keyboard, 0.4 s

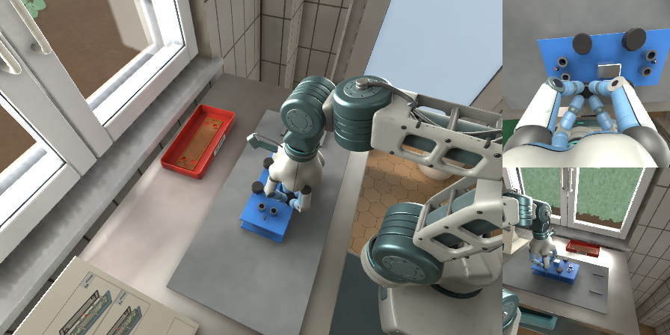R 82 542 314, -1 100 0, 95 1 30, 19, tips 0 -18 158, 19 0 158, 0 19 157, -19 0 158. Base. Camera 1570, -1 81 59, 100 2 0

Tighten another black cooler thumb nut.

> e33 x1 thumb 0 -1 0 middle 0 -1 1
